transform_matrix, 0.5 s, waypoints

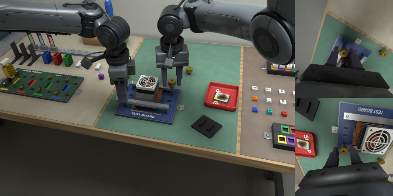R 322 -66 69, 1 0 -100, -30 95 0, 35. L 233 69 68, -1 0 -100, 95 30 -1, 35. Base. Camera -335 -205 608, 70 24 -67, 28 -96 -6
right matrix: -0.954 -0.301 0.008 0.322 -0.301 0.954 0.002 -0.066 -0.008 -0.001 -1.000 0.069; gripper: 0.035
left matrix: -0.301 0.954 -0.006 0.233 0.954 0.301 -0.004 0.069 -0.002 -0.006 -1.000 0.068; gripper: 0.035
base: 0.000 0.000 0.000

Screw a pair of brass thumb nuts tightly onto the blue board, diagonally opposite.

right matrix: -0.167 -0.986 0.001 0.322 -0.986 0.167 0.001 -0.066 -0.001 -0.001 -1.000 0.069
left matrix: -0.986 0.167 -0.002 0.232 0.167 0.986 0.000 0.069 0.002 -0.001 -1.000 0.068
